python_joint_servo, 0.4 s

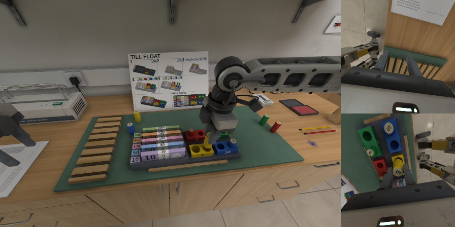R joints 103 50 -100 123 -83 86 -18, 362 -173 120, 0 0 -100, -100 2 0, 27. L joints 128 79 -122 117 98 -92 -55, 358 360 146, 0 0 -100, 100 -1 0, 48. Torso joints 433. Base. Camera 124 -11 436, 76 -10 -65, -13 -99 0
right.servo_j([1.794, 0.875, -1.746, 2.139, -1.456, 1.495, -0.307])
right.gripper.move(0.027)
left.servo_j([2.235, 1.387, -2.133, 2.040, 1.715, -1.601, -0.957])
left.gripper.move(0.048)
torso.move(0.433)
base.move(0.000, 0.000, 0.000)

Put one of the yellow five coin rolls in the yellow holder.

right.servo_j([1.778, 0.875, -1.753, 2.141, -1.474, 1.482, -0.307])
right.gripper.move(0.001)
